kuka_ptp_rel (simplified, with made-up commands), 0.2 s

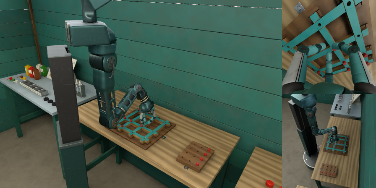R joints -31 -3 124 -36 -99 -128, 364 95 80, 0 0 -100, -83 56 0, 22, tips 0 -19 152, 17 10 152, -17 10 152. Torso joints 775. Base. Camera -144 -969 836, 36 83 -43, 92 -39 2

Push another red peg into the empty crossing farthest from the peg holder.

PTP_REL {A1 10.58, A2 2.17, A3 -2.26, A4 4.44, A5 4.65, A6 -7.18}
GRIP(23.4)
